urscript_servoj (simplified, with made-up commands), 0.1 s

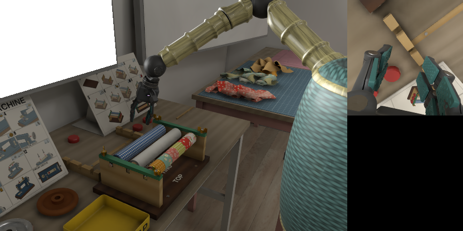R joints 124 22 43 99 -69 -45 -73, 814 -54 838, 24 10 -97, 69 68 24, 54. Torso joints 501. Base. Camera 19 851 1394, 52 -75 -41, -81 -59 4
servoj([2.1678, 0.3899, 0.7516, 1.7306, -1.2069, -0.7890, -1.2761])
rq_move(132)
set_torso([0.501])
set_base([0.000, 0.000, 0.0000])

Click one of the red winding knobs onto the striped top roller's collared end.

servoj([2.1630, 0.2510, 0.7273, 1.6758, -1.3486, -0.7573, -1.2732])
rq_move(120)
set_base([0.000, 0.000, 0.0002])
